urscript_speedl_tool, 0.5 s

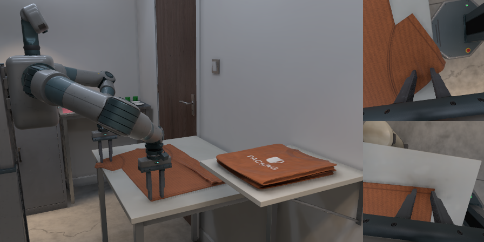R -114 596 1222, 0 100 0, -91 0 -41, 39. L -421 596 1663, 0 100 0, -91 0 -41, 38. Base. Camera 1411, 0 23 97, 100 1 0

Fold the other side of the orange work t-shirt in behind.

speedl(in_tool([-0.001, -0.017, 0.000, 0.00, 0.01, 0.00]), a=5) # right
rq_move(215) # right
speedl(in_tool([-0.001, -0.017, 0.000, 0.00, 0.00, 0.00]), a=5) # left
rq_move(218) # left
set_base([0.000, 0.000, 0.000])
